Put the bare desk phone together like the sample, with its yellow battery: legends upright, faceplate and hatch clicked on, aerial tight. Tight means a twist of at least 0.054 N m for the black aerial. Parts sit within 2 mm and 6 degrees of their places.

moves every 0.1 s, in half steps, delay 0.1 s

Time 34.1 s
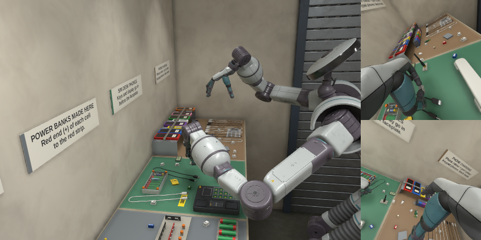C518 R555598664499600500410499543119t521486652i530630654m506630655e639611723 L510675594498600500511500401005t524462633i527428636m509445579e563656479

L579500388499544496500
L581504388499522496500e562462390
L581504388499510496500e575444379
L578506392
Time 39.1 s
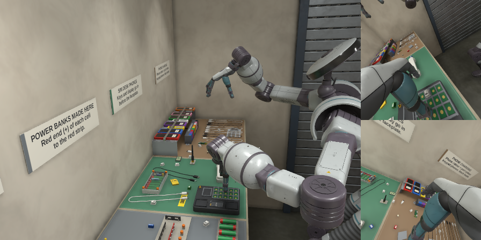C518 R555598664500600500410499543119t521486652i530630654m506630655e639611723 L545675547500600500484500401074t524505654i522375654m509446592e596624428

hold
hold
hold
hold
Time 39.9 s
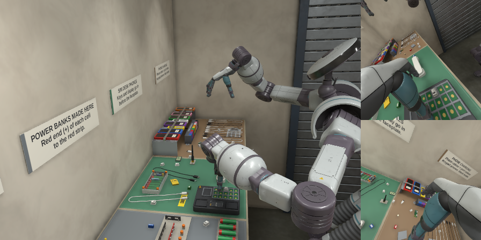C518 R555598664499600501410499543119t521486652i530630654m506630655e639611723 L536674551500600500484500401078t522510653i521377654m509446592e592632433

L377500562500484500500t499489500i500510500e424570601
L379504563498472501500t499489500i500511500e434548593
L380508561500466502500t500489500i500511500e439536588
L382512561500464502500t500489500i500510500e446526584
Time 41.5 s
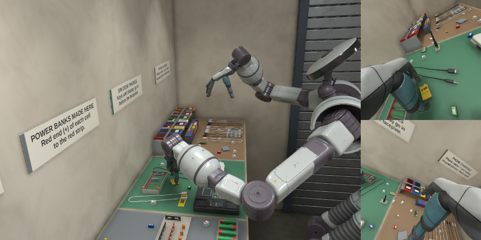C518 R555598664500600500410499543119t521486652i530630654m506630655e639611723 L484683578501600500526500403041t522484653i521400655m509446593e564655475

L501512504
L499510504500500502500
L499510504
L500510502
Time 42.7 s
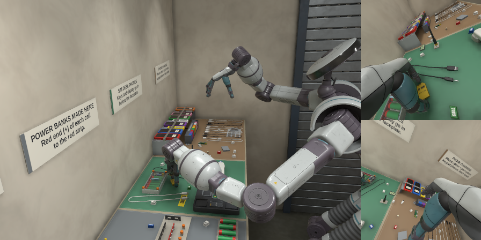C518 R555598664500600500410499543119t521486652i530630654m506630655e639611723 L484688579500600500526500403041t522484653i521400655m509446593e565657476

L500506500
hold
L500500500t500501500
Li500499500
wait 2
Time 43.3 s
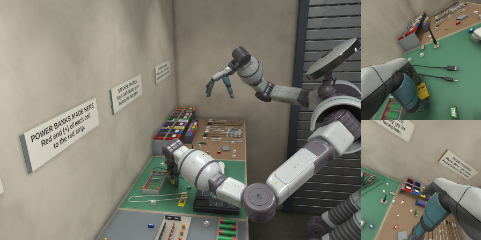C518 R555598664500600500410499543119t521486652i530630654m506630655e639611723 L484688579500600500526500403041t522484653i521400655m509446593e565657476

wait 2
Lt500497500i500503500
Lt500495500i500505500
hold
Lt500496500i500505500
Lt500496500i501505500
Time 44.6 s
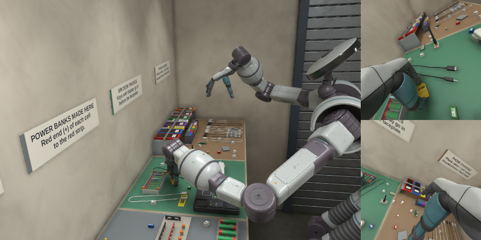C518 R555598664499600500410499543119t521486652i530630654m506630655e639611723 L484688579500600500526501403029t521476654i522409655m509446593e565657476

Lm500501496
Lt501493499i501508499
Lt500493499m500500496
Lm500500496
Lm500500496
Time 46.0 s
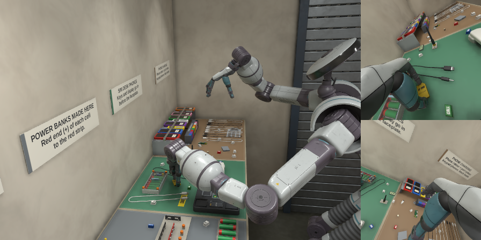C518 R555598664500600500410499543119t521486652i530630654m506630655e639611723 L487688578499600500526500403028t521476653i522410655m509445581e567657473

L523502489
L518502492
L511502497
hold
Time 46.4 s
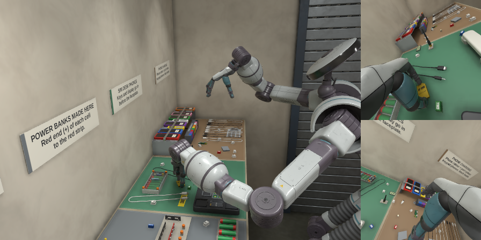C518 R555598664499600500410499543119t521486652i530630654m506630655e639611723 L493688575499600500526500403027t521475653i522410655m509445581e570657468

hold
Lt501495499i501505499
Lt500498500i500502500
Lt500501500i500499500
hold
Lt500501500i500499500
Lt500501500i500499500
Lt500502500i499498500
Lt500506500i499492500m500500502
Lt501510500i500488499m500501507
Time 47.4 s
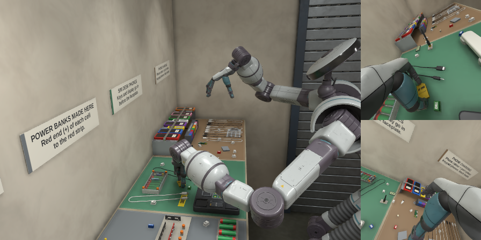C518 R555598664499600500410499543119t521486652i530630654m506630655e639611723 L493688575500600500526500403031t521478653i522408655m509445581e570657468

L500500500t501507500i500488499m500500507
Lt501502500i500492499m499500508
Lt500499500i500500501m499500506
Li500504500
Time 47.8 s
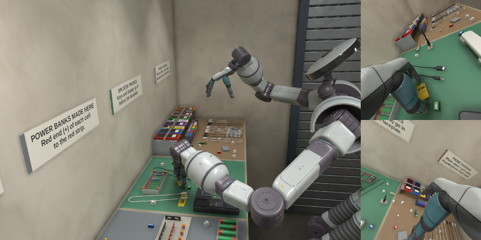C518 R555598664500600500410499543119t521486652i530630654m506630655e639611723 L493688575500600500526500403044t522485653i521395654m508446590e570657468

hold
Lm500500501
L500490500
L500478500
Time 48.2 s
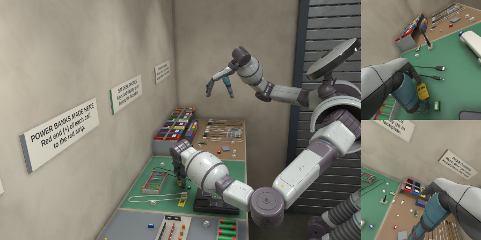C518 R555598664500600500410499543119t521486652i530630654m506630655e639611723 L493688575500600500526500403041t521484653i521400654m508446593e570657468

L500468500
L500464498
L500474500
L498490500
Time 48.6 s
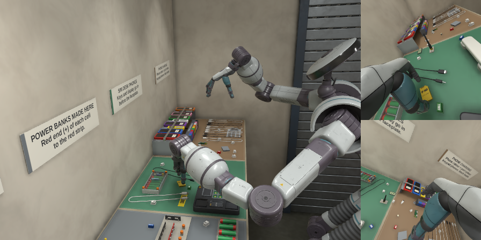C518 R555598664500600500410499543119t521486652i530630654m506630655e639611723 L493681575500600500526500403041t521484653i521400654m508446593e569655468

L500500500
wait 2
Lt500502500i500497501
Lt500510502i500488502
Lt500520501i500478501
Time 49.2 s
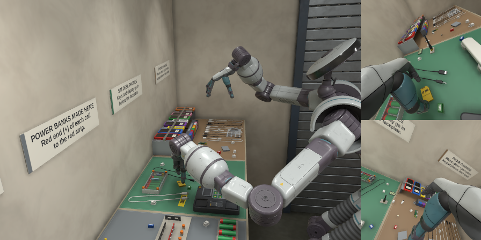C518 R555598664500600500410499543119t521486652i530630654m506630655e639611723 L493681575500600500526500403042t521485653i521399654m508446593e569655468

Lt500525499i500476498
Lt500520497i500483497
hold
hold
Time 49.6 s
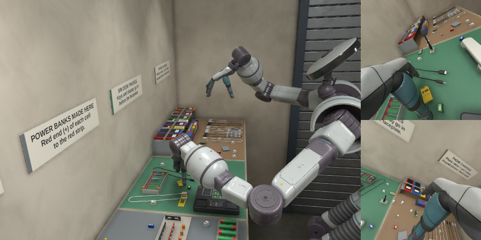C518 R555598664500600500410499543119t521486652i530630654m506630655e639611723 L493681575500600500526500403080t521510653i521374654m508446593e569655468

hold
L500502500500484500500t500499500i500501500
L500502500502464500500t500496501i500505501
L502504499502446500500t500493501i500507501
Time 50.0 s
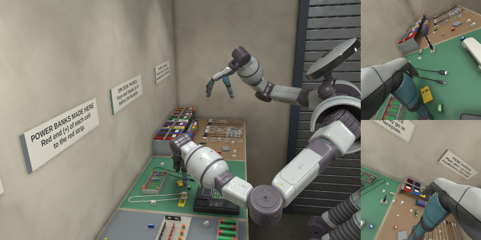C518 R555598664500600500410499543119t521486652i530630654m506630655e639611723 L493681575500600500534500406083t521513652i521374654m508446593e570655466

L504504499501434502500t500491501i500507500
L506506501501430502500t500489501i500506499
L504506501501428502500t500489500i500505498
L504508501501426502500t500489500i500506499
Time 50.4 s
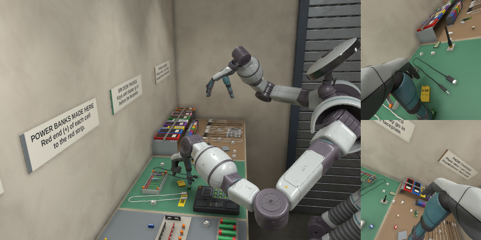C518 R555598664500600500410499543119t521486652i530630654m506630655e639611723 L493682575499600501570502428068t521504653i521385656m508446593e573656463

L504506501499426504500t500489500i500507500
L504506501499428504500t500491498i500510497
L504506501497428503500t501490492i501511491
L503506503498434501500t502489486i502510486e481528559
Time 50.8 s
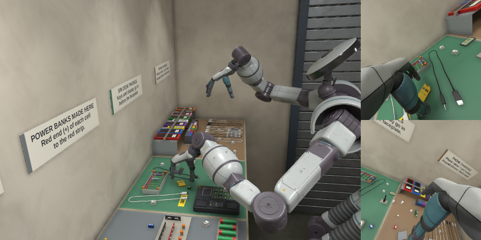C518 R555598664500600500410499543119t521486652i530630654m506630655e639611723 L494683575497600502597504476050t521490653i522394654m508446593e573663469

L503504505498444501500t503489482i503509484
L502506500496458501500t501495490i501503492
L502504500496470501500t501496493i501503494
L502502500498484500500t500498497
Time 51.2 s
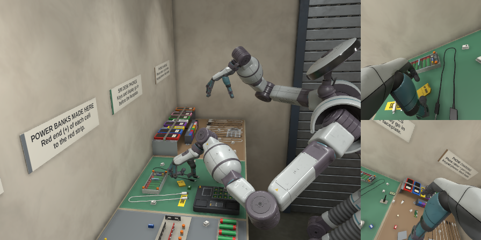C518 R555598664500600500410499543119t521486652i530630654m506630655e639611723 L494684575495600500598505518030t524477636i524407637m508446593e570668480

hold
hold
hold
L495514497
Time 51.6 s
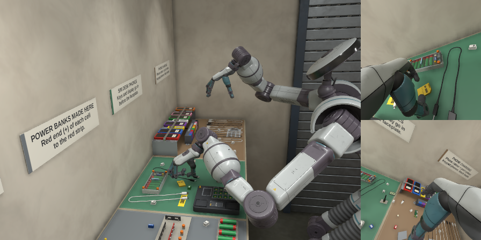C518 R555598664500600500410499543119t521486652i530630654m506630655e639611723 L495684575495600499597505525028t524475633i525408635m508446593e569669483

L489528493498502500500
L491532494
L496528499
L500522500
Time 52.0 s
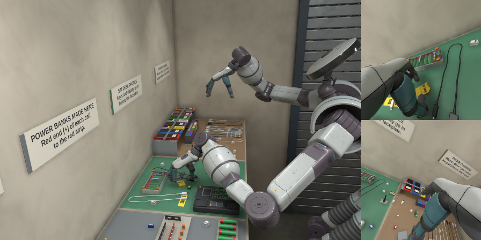C518 R555598664500600500410499543119t521486652i530630654m506630655e639611723 L493691574496600498597505524028t524475633i525408635m508446593e571671482

L502514500
hold
L500502500
hold
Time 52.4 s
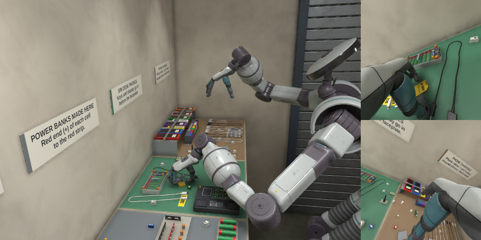C518 R555598664500600500410499543119t521486652i530630654m506630655e639611723 L493692574495600498597505524028t524475633i525408635m508446593e571671482

hold
Lt500498500i500502500
Lt500495500i501505500
hold
Lt500496500i501505500
Li500505500
Lt500498500i500505500
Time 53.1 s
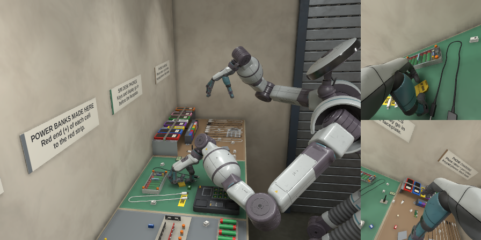C518 R555598664500600500410499543119t521486652i530630654m506630655e639611723 L493692574495600498597505524020t524470633i526413635m508446593e571671482

Lt500498500i500505500
Lt500497500i501505500
Lt500497500i501505500
Lt500501500i500501500
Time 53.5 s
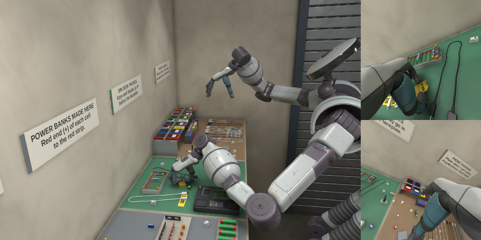C518 R555598664500600500410499543119t521486652i530630654m506630655e639611723 L493692574495600498597505524015t524468633i526419635m508446593e571671482

Lt500499499i500502499m500500499
Lt500496498i500504498m501500496
Lt500495498
Li501505498m500500496
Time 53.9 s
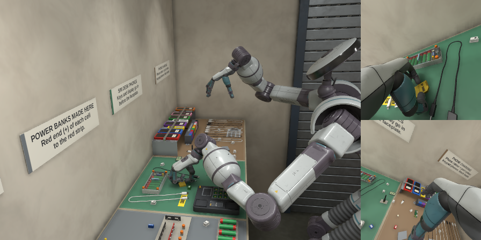C518 R555598664500600500410499543119t521486652i530630654m506630655e639611723 L493692574495600498597505524015t524468633i526419635m509446590e571671482

Lt500495498i501507497m500500496
Lm500500496
Lm500500496
L500498500
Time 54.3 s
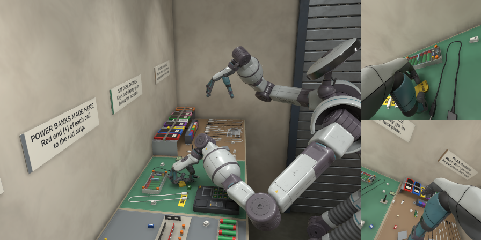C518 R555598664500600500410499543119t521486652i530630654m506630655e639611723 L493692574495600498597505524015t525467634i526419636m509446586e571671482

L500488500m500500496e495490497
L500476498
L510460484m500500496
L525452465
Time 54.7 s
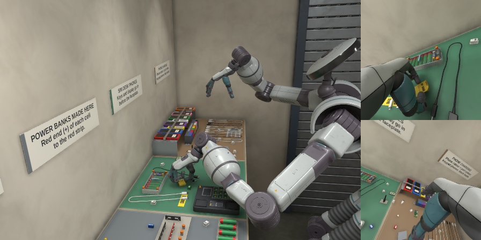C518 R555598664500600500410499543119t521486652i530630654m506630655e639611723 L493690574495600498597505524015t525467634i526419635m509446582e570670481

L545448433m500499498
L564452409500496500500e536466406
L571458398500478500500e538468415
L569470404500460498500e529478441
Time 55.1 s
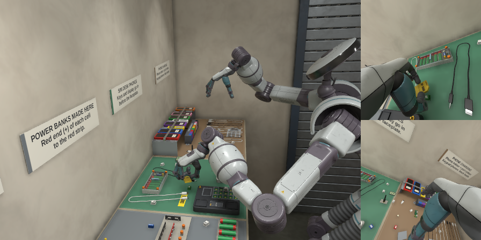C518 R555598664500600500410500543119t521486652i530630654m506630655e639611723 L502679561494600499597506525015t525467634i526419635m509445579e575664468

L550484432499460498500e511476464
L528496462499468498500e489442468
L519498474499472498500e476406463
L519498472499474498500e476392463
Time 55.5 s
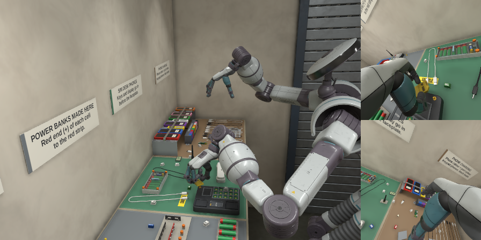C518 R555598664499600500410499543119t521486652i530630654m506630655e639611723 L513675546494600498587506549015t525467634i526419635m509445579e578656457

L520498470499474498500e481398469
L520498468499474498500e485406476
L520498470500474498500e490414481
L519500472500474498500e491420485
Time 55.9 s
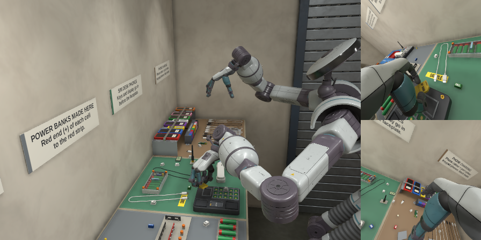C518 R555598664500600500410499543119t521486652i530630654m506630655e639611723 L518675539495600496575506565015t525467634i526419635m509445579e574634450

L519502472500476498500e495430488
L520502470500476498500e498440491
L520500470500474500500e497440495
L520502470498474500500e497446497
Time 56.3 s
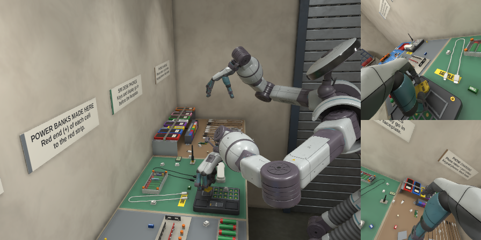C518 R555598664500600500410499543119t521486652i530630654m506630655e639611723 L523675532496600496559505580015t525467634i526419635m509445579e573616446

L523508465499468498500e499450498
L529514458500462498500e503452495
L530516454500460498500e509462490
L527514459499466498500e505472495
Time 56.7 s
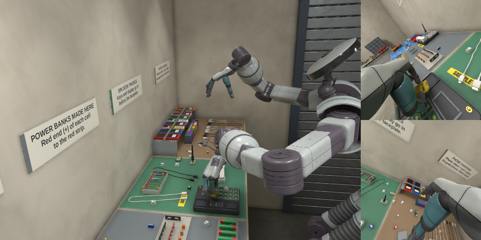C518 R555598664500600500410499543119t521486652i530630654m506630655e639611723 L527677525497600496541505591015t525467634i526419635m509445579e573608445

L522512470499474498500e502480499
L512508484498486500500
hold
hold
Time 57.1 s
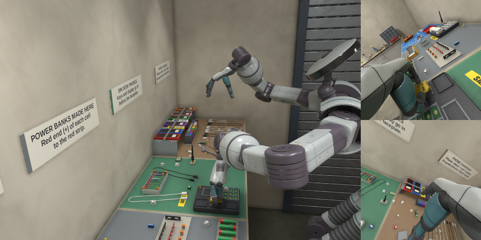C518 R555598664499600500410499543119t521486652i530630654m506630655e639611723 L532680518498600495522505597015t525467634i526419635m509445579e575603444

L500502502500500498500
L501512502
L501520504
L501522504
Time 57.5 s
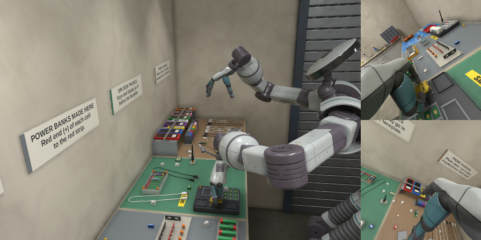C518 R555598664499600500410499543119t521486652i530630654m506630655e639611723 L532681518499600495522505597015t525467634i526419635m509445579e574604444

L500518502
L500512500
L500508500
hold
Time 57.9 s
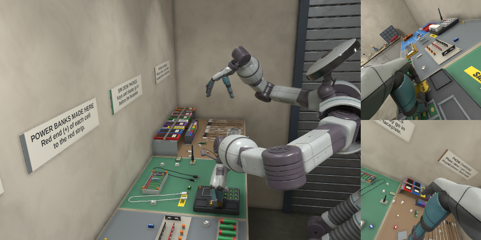C518 R555598664500600500410499543119t521486652i530630654m506630655e639611723 L532685519499600495522505597015t525467634i526419635m509445579e573605445

hold
hold
R496452526e523444516 Lt500497499i501504499
R493404554e527412517 Lt501500500i500501500
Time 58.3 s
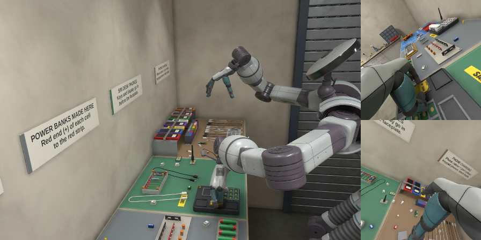C518 R555598664500600500410499543119t521486652i530630654m506630655e639611723 L532685518499600495522505597015t525467634i526419635m509445579e573605445

R494378565e513420505 Lt500501500i500499500
R493390562e507426498
R494424542500500500500e512440501 L498492500t500502500i500498500
R498470516 L498480500t500503500i500496500m500501503
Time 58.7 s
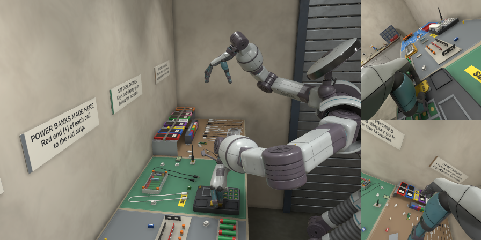C518 R554576676500600500409500542119t521486652i530630654m506630655e643594724 L532685519499600495522505597016t525468634i526418636m509445579e573605445

L500464500t500506500i499493500m500500507
Re504500501 L500448500t500507500i499492499m500500507e503468497
L500440500t499504500m500500508e502448499
Re503496503 L500436500m500500507e503440503
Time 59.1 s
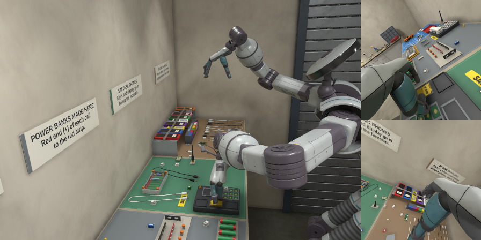C518 R553572678500600500409500542119t521486652i530630654m506630655e644590725 L532676518499600495522505597026t525475634i525411635m509445585e574599444

L500436500m500501506e505440503
L500430500m500500504e507442504
L498424500e509438506
Re496504499 L500428500e511434507
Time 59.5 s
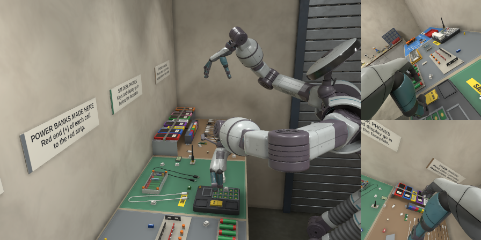C518 R554572678500600500409500542119t521486652i530630654m506630655e644590725 L532661519499600495522505597027t524475634i525409635m509446592e576585444

L500442500e511446505
L500458500e507466506
L498480500e503482503
hold
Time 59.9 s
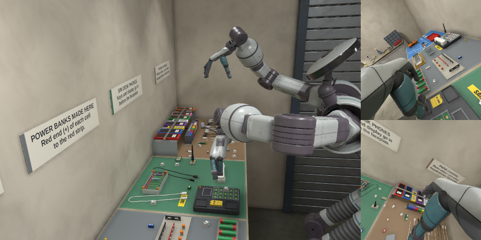C518 R554572678500600500409500542119t521486652i530630654m506630655e644590725 L532650519499600495522505597027t524475634i525409635m509446593e578577445

hold
L500500500
B499501501
B494505510
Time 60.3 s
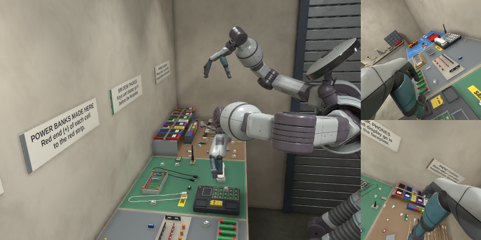C518 R554572678500600500409500542119t521486652i530630654m506630655e644591724 L532650518499600495522505597027t524475634i525409635m509446593e579577445

B485512526
B475519543
B468525553
B466526556
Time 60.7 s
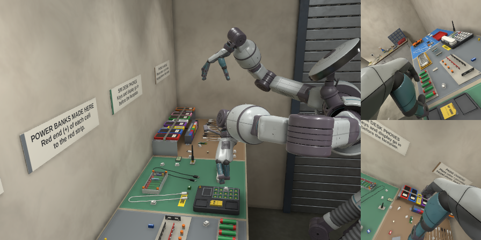C518 R548573657500600499406500534119t521486652i530630654m506630654e632591706 L541650496500600494513506599027t524475634i525409635m509446593e599577421

B469524550
B477517538
B488509520
L494498515
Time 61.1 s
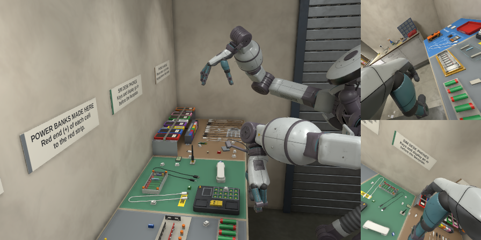C518 R546571620500600501402499521119t521486652i530630654m506630655e623590687 L560650460500600496500504600027t524475634i525409635m509445593e621577400

hold
hold
hold
hold
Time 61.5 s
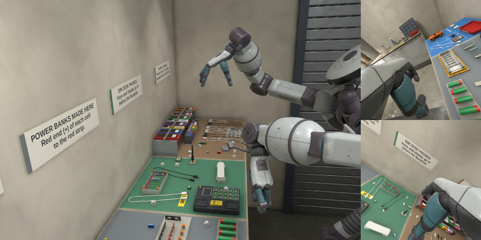C518 R545572621500600500402500521119t521486652i530630654m506630654e622591686 L560650461500600495499505600027t524475634i525409635m509445593e622577399

hold
hold
hold
hold
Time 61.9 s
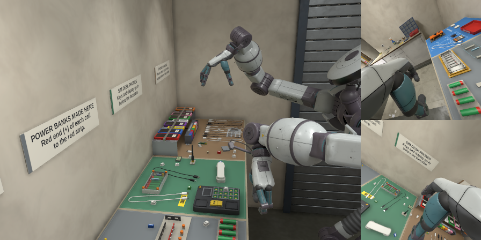C518 R546571620500600500402500520119t521486652i530630654m506630655e622590686 L561650460500600495499505600027t524475634i525409635m509445593e623577399

L501500504500502500500
L503504530500510500500t501501499i500499500e481502512
L501510562500520500500e459512523
L501514597500528500500t500501500e438500542
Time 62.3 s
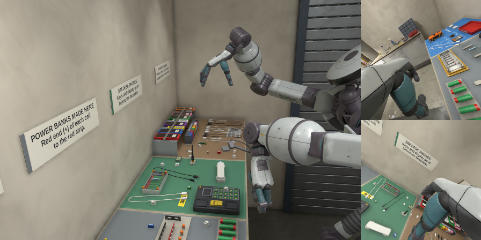C518 R545572620500600500402500520119t521486652i530630654m506630655e622591686 L561650463500600495502505600028t524475634i525409635m509445593e621577400

L501518620500536500500e424482564
L502518632500540500500e419468577
L504518635502542499500e421466587
L504518633502542499500e424468592
